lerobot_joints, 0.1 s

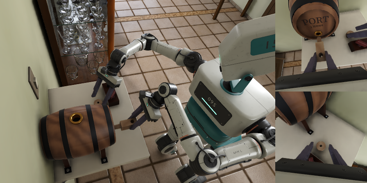R joints 54 71 -41 107 -102 76 11, 536 -357 61, 50 17 -85, 33 -94 0, 68. L joints 92 -6 -78 92 -120 98 81, 464 -132 106, 51 -11 -85, -20 -98 0, 33. Torso joints 307. Base. Camera 747 251 964, -37 -49 -79, -87 49 10
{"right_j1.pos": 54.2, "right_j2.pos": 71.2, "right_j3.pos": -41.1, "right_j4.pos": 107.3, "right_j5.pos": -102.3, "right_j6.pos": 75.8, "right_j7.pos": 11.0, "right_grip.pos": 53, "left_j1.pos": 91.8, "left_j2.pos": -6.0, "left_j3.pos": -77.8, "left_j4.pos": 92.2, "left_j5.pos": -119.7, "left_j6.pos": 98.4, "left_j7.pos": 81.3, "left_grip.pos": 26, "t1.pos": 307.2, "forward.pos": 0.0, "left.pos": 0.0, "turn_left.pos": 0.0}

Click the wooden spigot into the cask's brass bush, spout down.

{"right_j1.pos": 54.2, "right_j2.pos": 71.2, "right_j3.pos": -41.1, "right_j4.pos": 107.3, "right_j5.pos": -102.3, "right_j6.pos": 75.8, "right_j7.pos": 11.0, "right_grip.pos": 53, "left_j1.pos": 91.8, "left_j2.pos": -5.9, "left_j3.pos": -77.8, "left_j4.pos": 92.1, "left_j5.pos": -119.7, "left_j6.pos": 98.3, "left_j7.pos": 80.9, "left_grip.pos": 0, "t1.pos": 307.2, "forward.pos": 0.0, "left.pos": 0.0, "turn_left.pos": 0.0}
